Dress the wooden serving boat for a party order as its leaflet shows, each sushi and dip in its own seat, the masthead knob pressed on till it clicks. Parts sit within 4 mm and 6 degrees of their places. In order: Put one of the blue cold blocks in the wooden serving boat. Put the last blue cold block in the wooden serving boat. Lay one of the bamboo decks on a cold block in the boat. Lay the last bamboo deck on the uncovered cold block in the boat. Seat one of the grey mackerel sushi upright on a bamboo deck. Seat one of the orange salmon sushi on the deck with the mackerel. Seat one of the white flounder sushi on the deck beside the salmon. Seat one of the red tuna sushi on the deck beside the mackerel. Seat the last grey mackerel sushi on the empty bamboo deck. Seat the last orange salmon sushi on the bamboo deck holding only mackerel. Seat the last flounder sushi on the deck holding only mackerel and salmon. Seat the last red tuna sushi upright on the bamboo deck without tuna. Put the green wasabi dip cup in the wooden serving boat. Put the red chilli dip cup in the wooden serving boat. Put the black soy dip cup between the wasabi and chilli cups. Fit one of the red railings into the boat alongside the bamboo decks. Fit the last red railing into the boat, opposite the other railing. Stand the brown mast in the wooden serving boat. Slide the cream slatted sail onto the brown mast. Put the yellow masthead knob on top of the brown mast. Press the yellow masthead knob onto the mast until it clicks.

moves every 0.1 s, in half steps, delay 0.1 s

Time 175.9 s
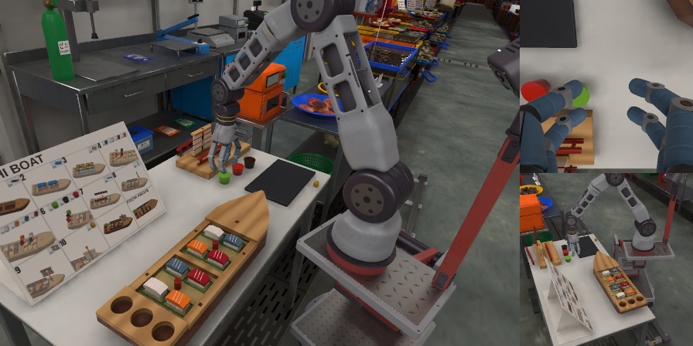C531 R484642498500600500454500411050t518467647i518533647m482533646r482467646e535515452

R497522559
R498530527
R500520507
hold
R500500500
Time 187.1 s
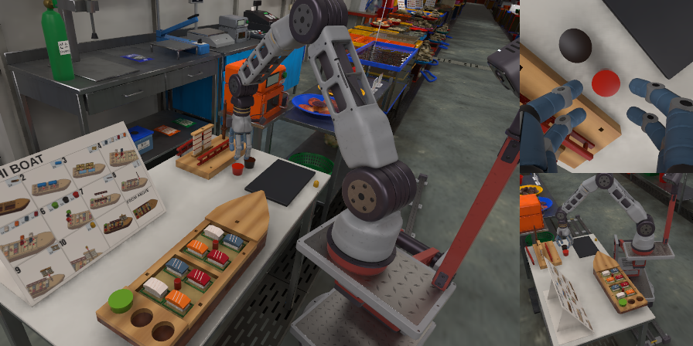C531 R495648529500600500530500404051t519467646i518533647m482532646r482467646e538524470

R500540500502500501500
R500550500
R500548500
R500540500t500501501i500498500m500499501r500501501
R500530500t500504501i500494500m500495501r500504501
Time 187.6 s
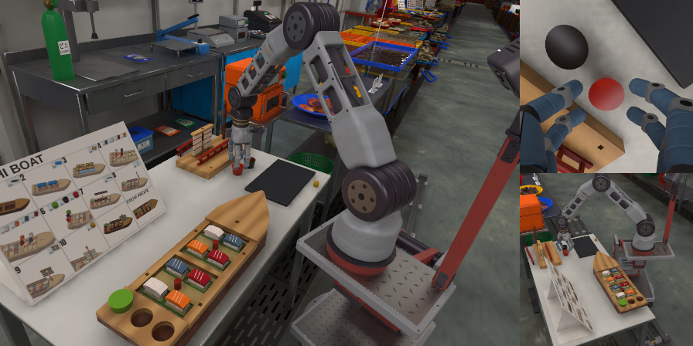C531 R495659529500600500530500404051t519467646i518533647m482532646r482467646e535528474

R500524500t500508500i500491499m500492500r500508500
R500514500t500510500i500489500m500490500r500510500
Rt500506500i500495500m500494500r500506500
Rt500505500i500495500m500495500r500505500
Rt500502499i500498499m500498499r500502499
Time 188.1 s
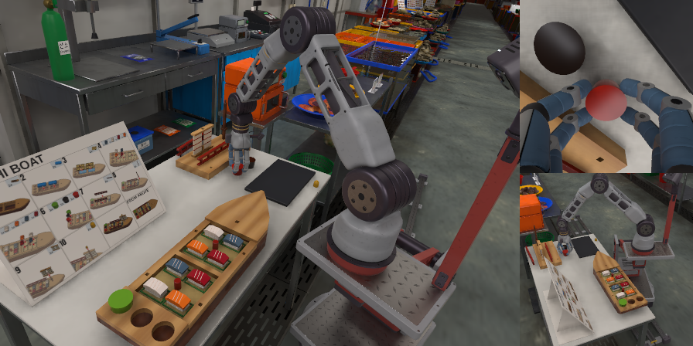C531 R495663529500600501530500404031t519477647i518523647m482523647r482476647e533531476

R500496500t500505498i500493498m500493498r500507498
R500482500t500506498i500491497m500491497r500509497
R499464495i500492498
R496444476t500504499
R491432453
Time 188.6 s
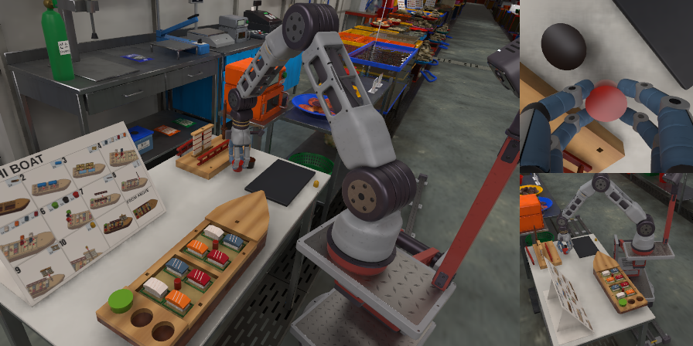C531 R495658528500600501530501404025t519479646i518520646m482521646r482478646e534529474

R487442425
R483460404
R481472395
R481474395
R481476395
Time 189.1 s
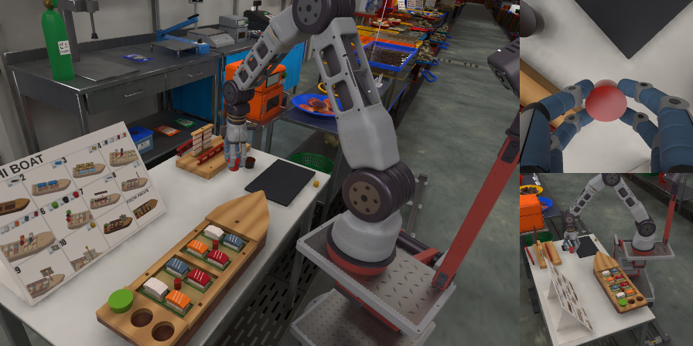C531 R491645505500600501530501404025t519479646i518520646m482521646r482478646e537516458

R482476394
R482478394
R482480394
R482482394
R482484394
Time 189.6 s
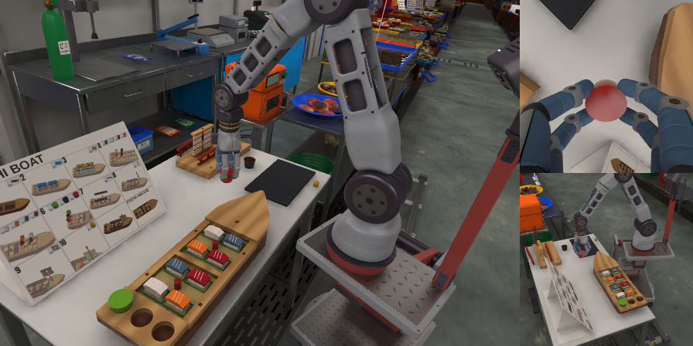C531 R487639476500600501530501404025t519479646i518520646m482521646r482478646e540508441

R479486394
R479486394
R480486393
R482488394
R480490393
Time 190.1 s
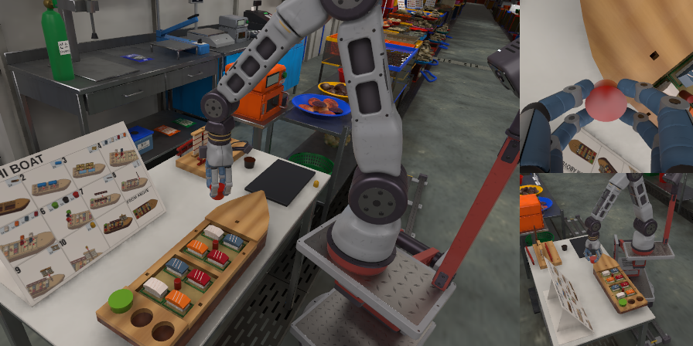C531 R483636450500600501530501404025t519479646i518520646m482521646r482478646e543504426

R480492393
R480494393
R480496393
R480496393
R480498393
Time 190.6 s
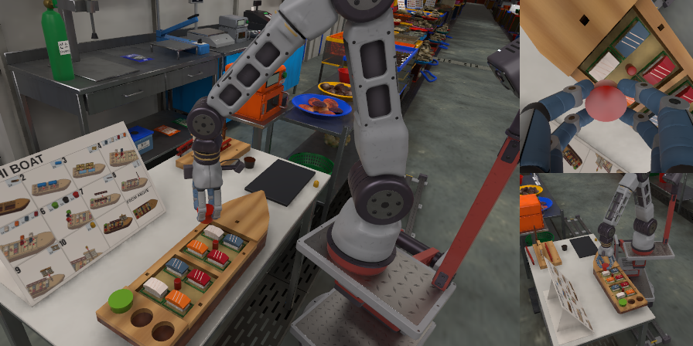C531 R478634418500600501530501404025t519479646i518520646m482521646r482478646e544503415

R479500392
R478500393
R478502393
R480504393
R480506393500500500500
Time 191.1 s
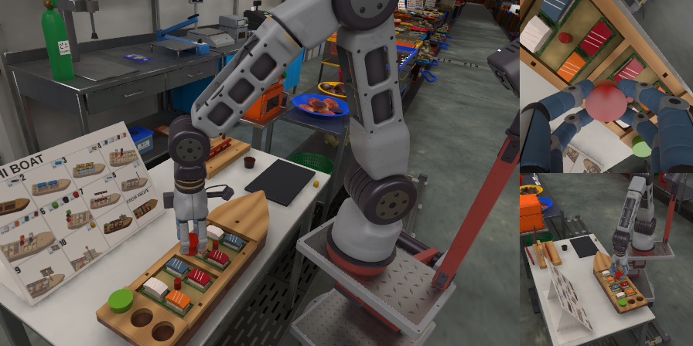C531 R473634389500600501530501404025t519479646i518520646m482521646r482478646e540505405

R480506393
R479508392
R479510394
R481514403
R484520414
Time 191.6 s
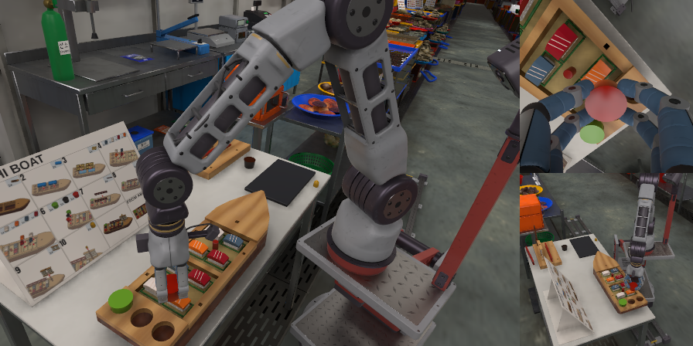C531 R469636363500600501529501404025t519479646i518520646m482521646r482478646e533510391

R490528443
R497532475
R499520495
hold
hold
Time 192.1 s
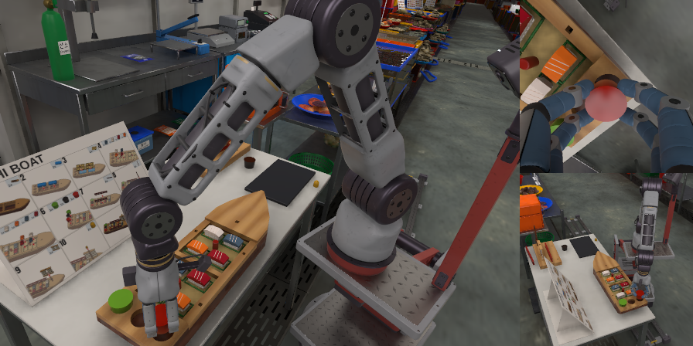C531 R467642350500600501529501404025t519479646i518520646m482521646r482478646e527515383

R504506498497500501500
R505512496
R503522495497500501500
R501528498t500503499i500495499m500495499r500505499
R502526501t500501500i500498500m500498500r500502500
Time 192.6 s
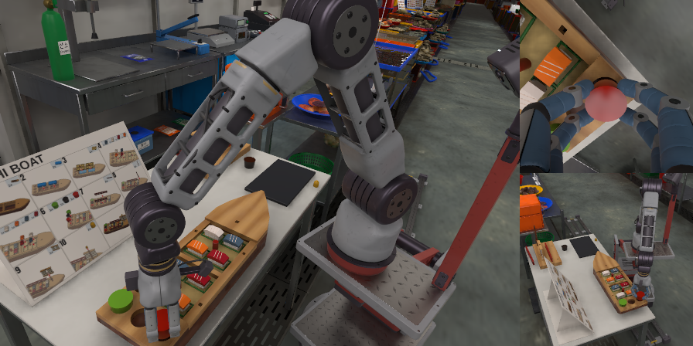C531 R467646349500600499530499404025t519479646i518520646m482521646r482478646e526516383

R502520501t500499500i500501500m500501500r500499500
R500512500
Rt500499500i500501500m500501500
Rt500499500i500501500m500501500r500499500
Rt500497500i500503500m500503500r500497500
Rt500493500i500507500m500507500r500493500
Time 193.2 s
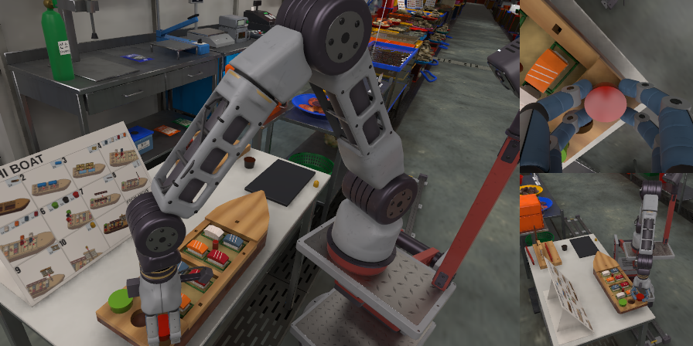C531 R467649349500600499530499404029t519477646i518522646m482523646r482476646e524518381

Ri500507500r500493500
Rr500497500
R500498500m500502500
R500484500
R501466505i500501500
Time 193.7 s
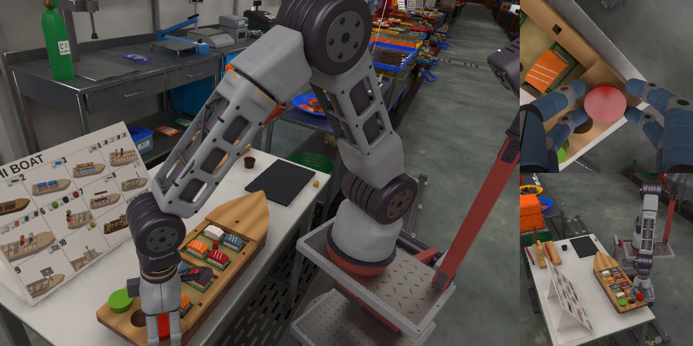C531 R467649349500600499530499404043t519470646i518529646m482529646r482470646e524517382

R505450526
R512448554500502500500t500498500i500502500m500502500r500498500
R519464581500504500500t500497500i500503500m500503500r500497500
R522488599501504498500m500503500
R524502608501504498500
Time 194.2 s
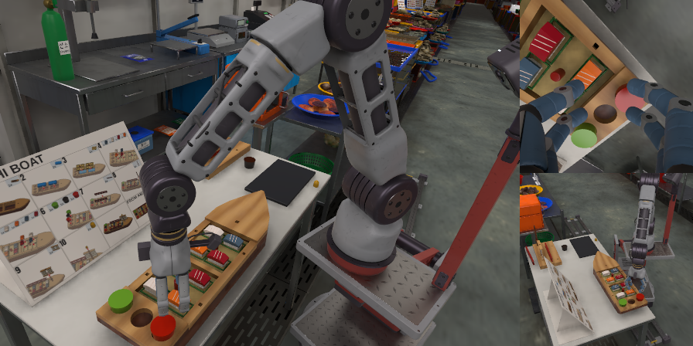C531 R470638363499600499528499404048t519468646i518532646m482531646r482468646e532510390

R524504608502504501500
R524502608502504501500
R524502608501504498500
R526504609501504498500
R524504608502506501500
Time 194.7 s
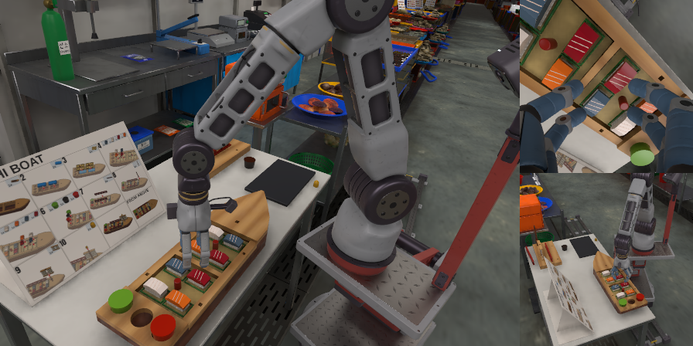C531 R476639392500600499524499403049t519467646i518532646m482533646r482467646e537506403

R524502608502506501500
R524502608
R524502608501504498500
R522502607
R523504609503504499500
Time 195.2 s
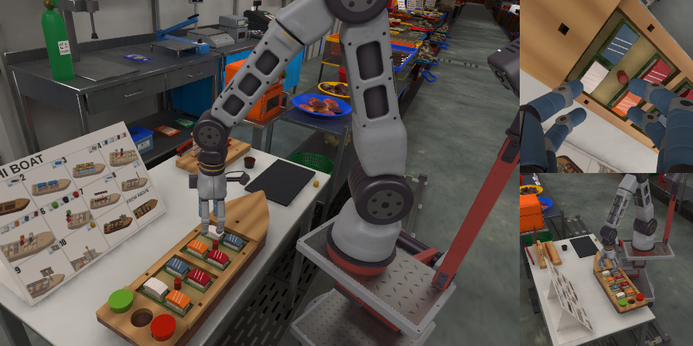C531 R482640421500600498520498402049t519467646i518532646m482533646r482467646e541504415

R523504609503506499500
R524504608
R522502607502504501500
R521502608502504501500
R521504608501504498500
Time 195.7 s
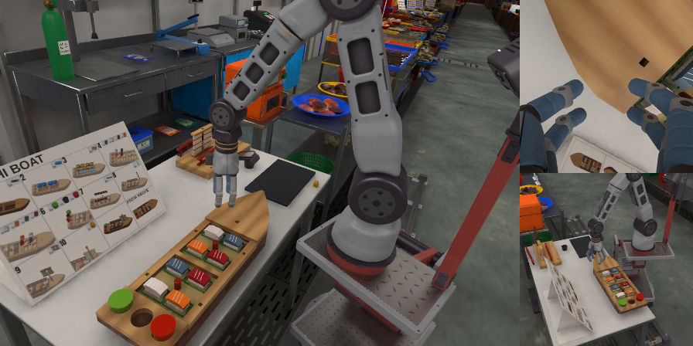C531 R488641450499600499516499401049t519467646i518532646m482533646r482467646e543504427

R521504608501504498500
R523504609503504499500
R523502609503506499500
R521504608
R521502608502504501500
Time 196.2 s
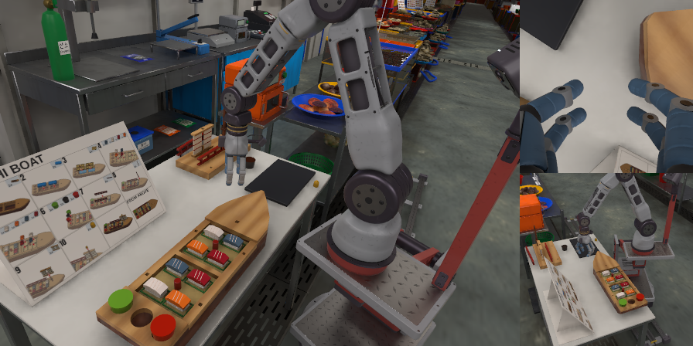C531 R494642480500600499512499401049t519467646i518532646m482533646r482467646e543507440

R524504608500504500500
R524502608501504498500
R521504608503504499500
R523502609503504499500
R523504609501504498500
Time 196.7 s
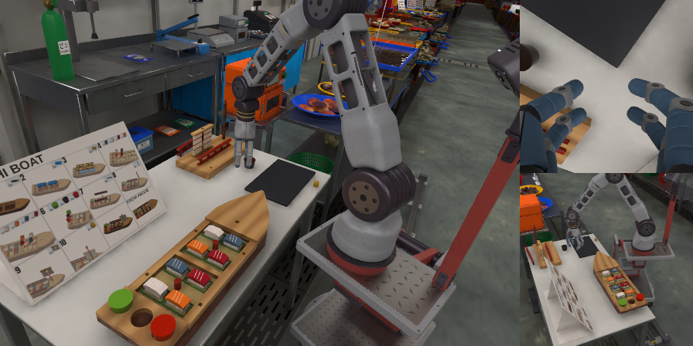C531 R500643509500600499509499400049t519467646i518532646m482533646r482467646e543513455

R523504609502506501500
R522504607502506501500
R524506600
R518514590501502498500
R513524559
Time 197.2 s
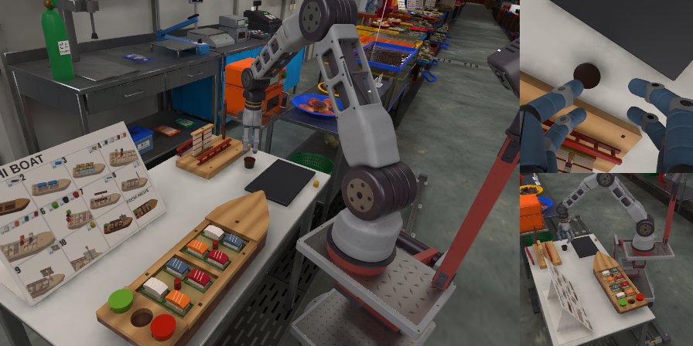C531 R505644537500600499505499400049t519467646i518532646m482533646r482467646e543522472

R504530528502502501500
R500520507
hold
hold
hold
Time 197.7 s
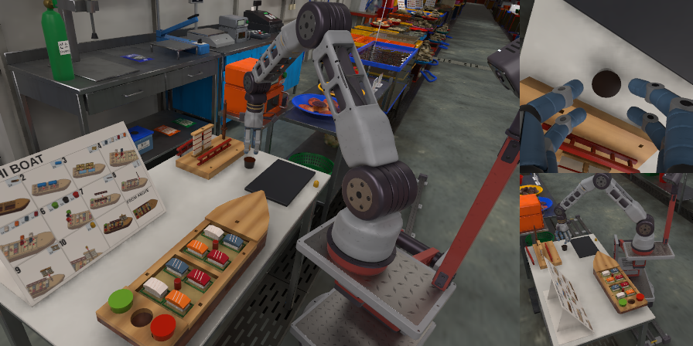C531 R506648543500600500504500400049t519467646i518532646m482533646r482467646e543528478

R500510500
R500522500501500498500
R500538500
R500544500
R501544498
R501536498t500501500i500499500m500499500r500501500
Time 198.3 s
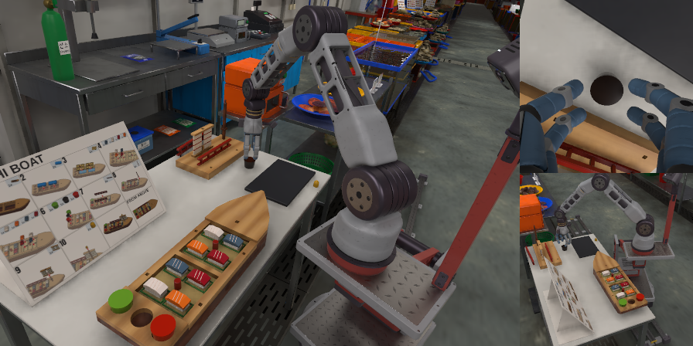C531 R506656543500600500504500400049t519467646i518532646m482533646r482467646e541531481

R500530500t500505500i500495500m500495500r500505500
R500522500t500508500i500492500m500492500r500508500
R500512500t500510500i500489500m500489500r500511500
Rt500501500i500498500m500498500r500502500
Rt500504499i500493498m500493498r500507498
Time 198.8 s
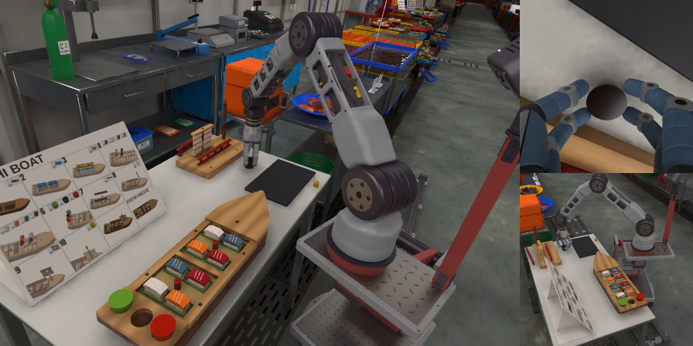C531 R507662543500600500504500400037t519474646i518527646m482527646r482473646e540534483

Rt500505499i500492498m500492498r500508498
Ri500493498m500493498r500507498
Ri500495499m500495499
Rr500506499
Ri500495499
Rm500495499
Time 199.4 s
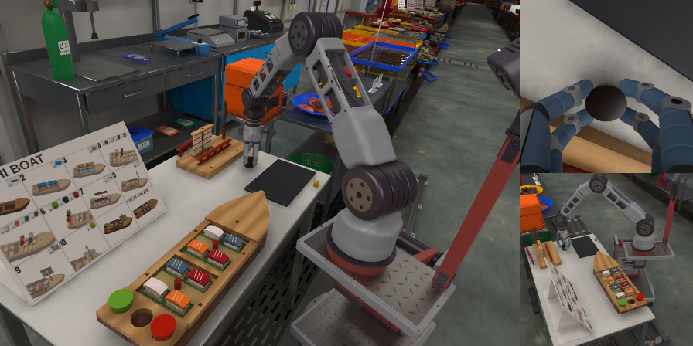C531 R507663543500600500504500400027t519478646i518521646m482522646r482478646e540534483

Rm500494499
Ri500494499
Rr500506498
R500498500
R498484499
R499466495
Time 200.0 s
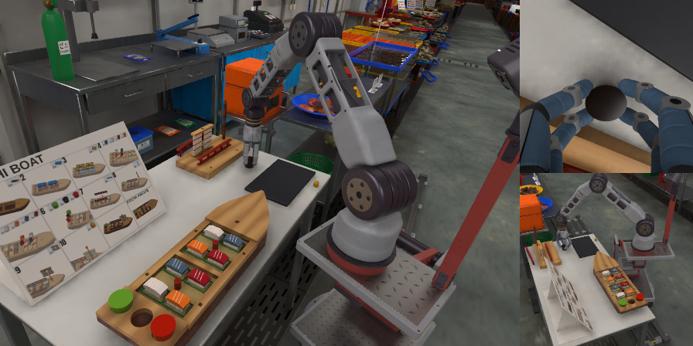C531 R507662543500600500504500400027t519478646i518521646m482521646r482478646e540534483

R494444475
R485432451500502500500
R477442426500504500500
R474462407500504500500
R470472398500504500500
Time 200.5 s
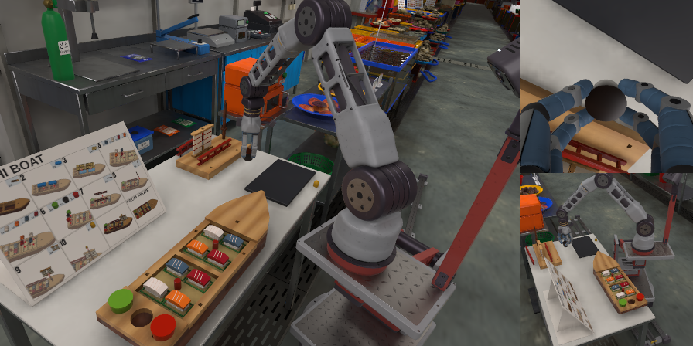C531 R504649533500600500502500400027t519478646i518521646m482521646r482478646e541524473

R468474397500504500500
R469478395498504499500
R469478395498504499500
R471480396498504499500
R471480396499504502500
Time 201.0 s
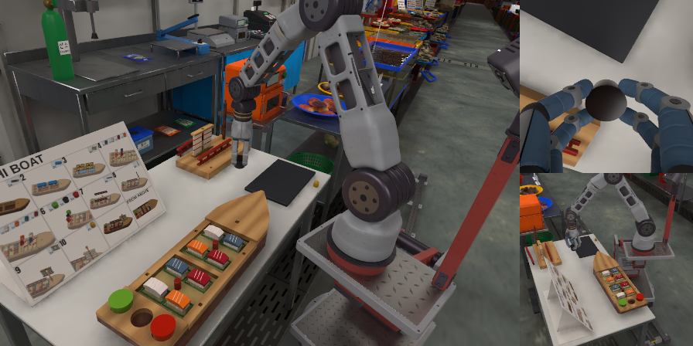C531 R496642506500600501498501400027t519478646i518521646m482521646r482478646e541513455

R468482397499504502500
R468484397498504499500
R469486395498504499500
R469486395497504501500
R469486395497504501500
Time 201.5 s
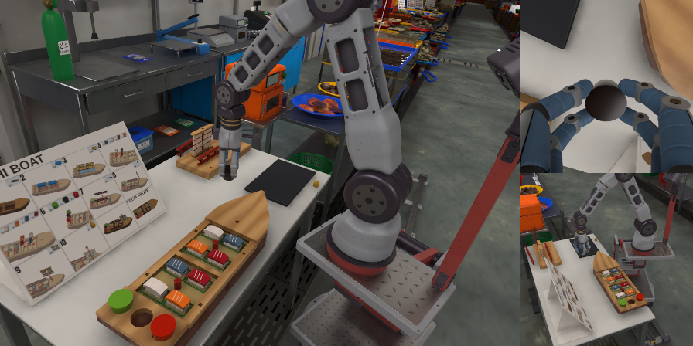C531 R488638477501600501495501400027t519478646i518521646m482521646r482478646e542507439

R471488396498504499500
R469490395500504500500
R469492395499504502500
R469492395499504502500
R468492397498504499500
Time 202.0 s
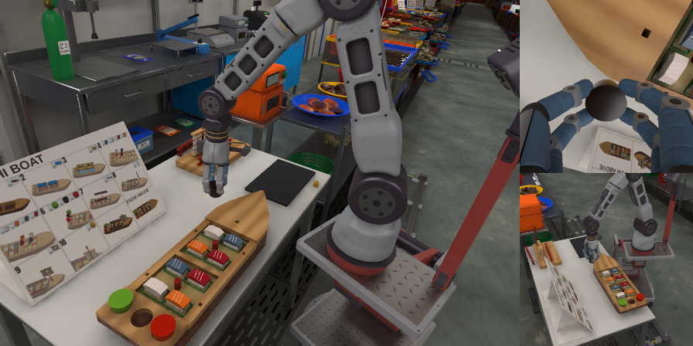C531 R480635449500600501491501400027t519478646i518521646m482521646r482478646e542504426

R467494396498504499500
R468498394497504501500
R469498395499504502500
R468498397499504502500
R468500394497504501500
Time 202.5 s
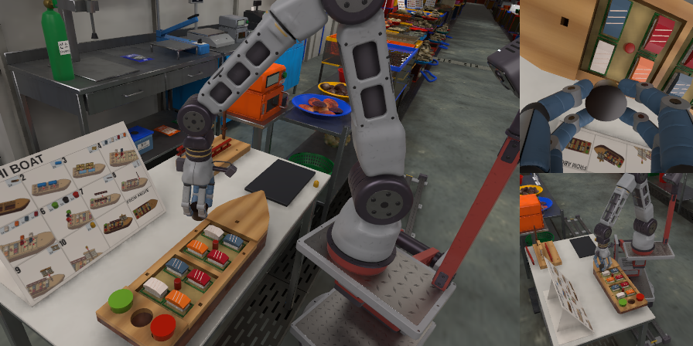C531 R473634421500600501487501401027t519478646i518521646m482521646r482478646e540504415

R468502394498506499500
R468502394
R468504394497504501500
R469506395497504501500
R468506397499504502500
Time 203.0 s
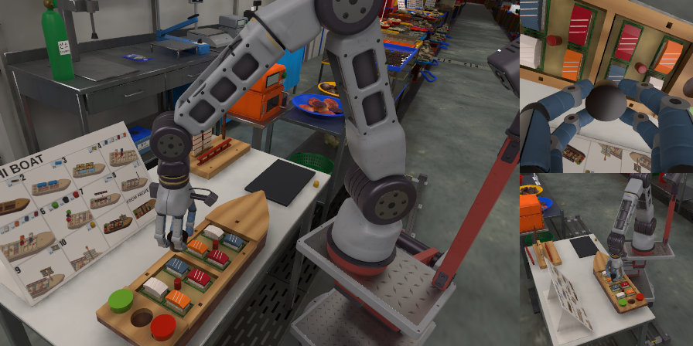C531 R465634392501600501483501402027t519478646i518521646m482521646r482478646e533508404

R467508396500504500500
R468510397498504499500
R471514401497504501500
R476518416499504502500
R485526444
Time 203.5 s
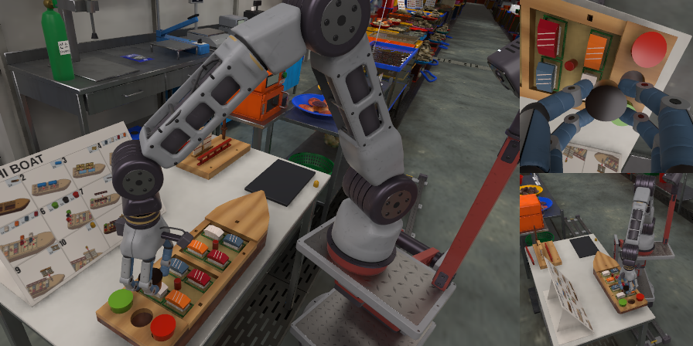C531 R457636364501600500479501402027t519478646i518521646m482521646r482478646e525514391

R492530474
R497522493
hold
R500500500
hold
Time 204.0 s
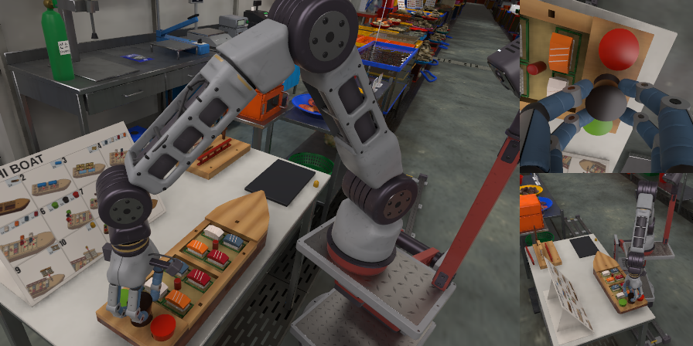C531 R455642356500600500478501402027t519478646i518521646m482521646r482478646e521518386

R500500500
R500506500498500499500
R501514498
R501522498
R500528500i500496498m500496498r500504499
R500526500t500501500i500499500m500499500r500501500
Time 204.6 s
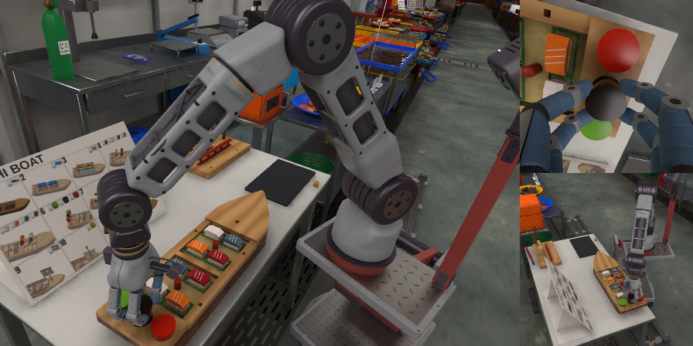C531 R455645356501600500478500402027t519478646i518521646m482521646r482478646e519519385

R500522500t500499500i500501500m500501500r500499500
R500512500
Rt500499500i500501500m500501500r500499500
Rt500499500i500501500m500501500r500499500
Rt500497500i500503500m500503500r500497500
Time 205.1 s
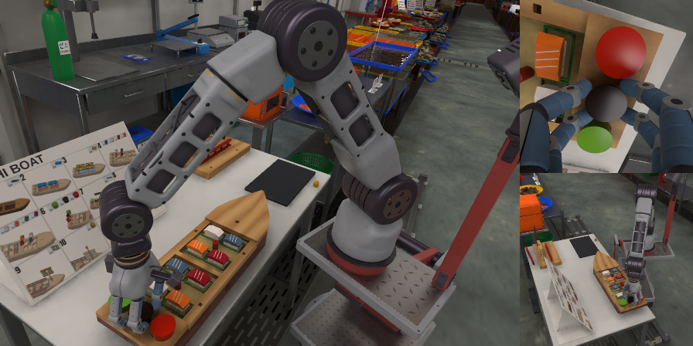C531 R455649356501600500478500402030t519477646i518523646m482523646r482476646e517521384

Rt500494500i500506500m500506500r500494500
Ri500506500m500506500
hold
R500498500t499498500
R500488500
R500476500i500501500
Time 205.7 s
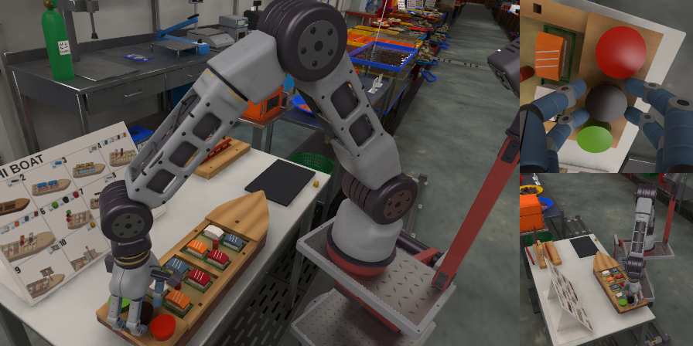C531 R455649356501600500478500402043t519471646i518529646m482529646r482471646e517521384

R500458500
R500448500
R500452500
R500468500
R500484500
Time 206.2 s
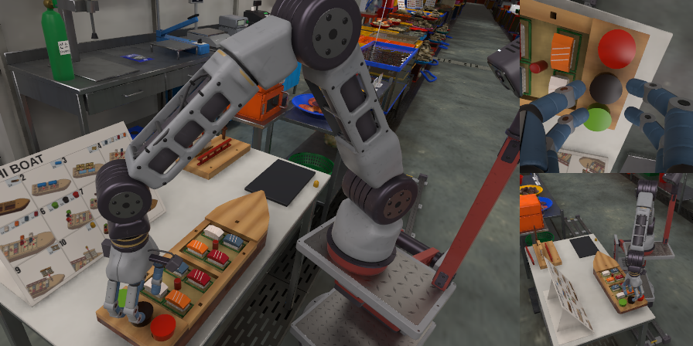C531 R455639356500600500478500402044t518470646i518530646m482529646r482471646e522517387

hold
hold
B500499499
B497498489
B491498472
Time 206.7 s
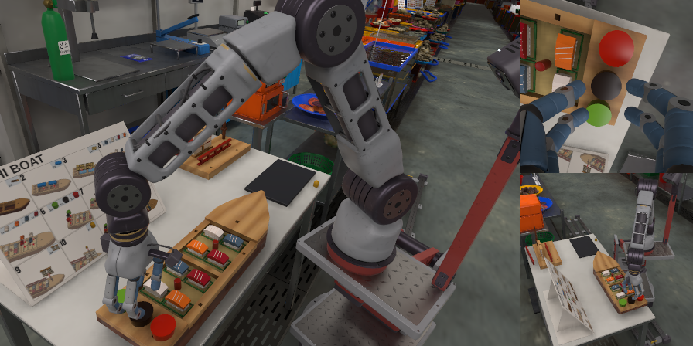C531 R455637356501600500478500402044t518470646i518530646m482529646r482471646e523516387

B485496455
B483493445
B483492445
B486494455
B492496473
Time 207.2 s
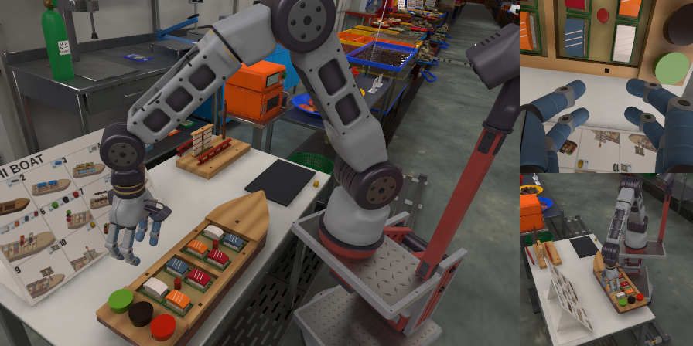C531 R445637387501600500465500406044t518470646i518530646m482529646r482471646e516516412

hold
hold
hold
hold
hold
